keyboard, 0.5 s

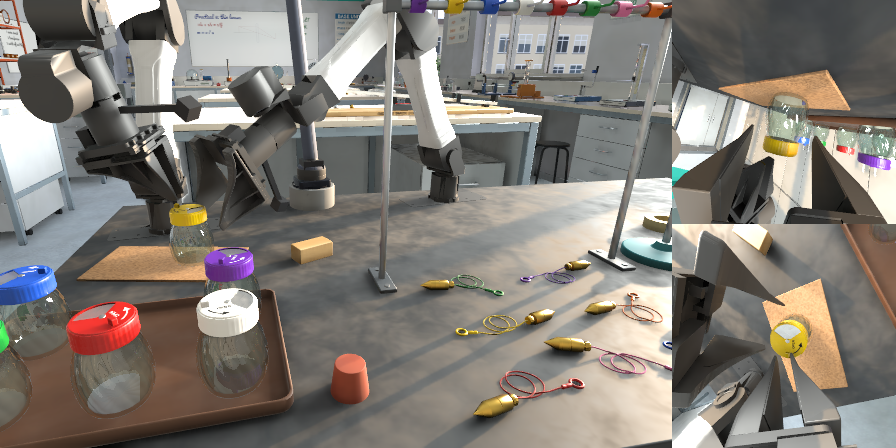R -239 160 588, 21 96 20, -15 23 -96, 17. L -194 209 614, -63 51 -59, 70 3 -72, 75. Camera 275, 0 34 94, 100 0 0

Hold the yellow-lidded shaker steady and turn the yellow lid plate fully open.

L> a31 f16 s24 k2
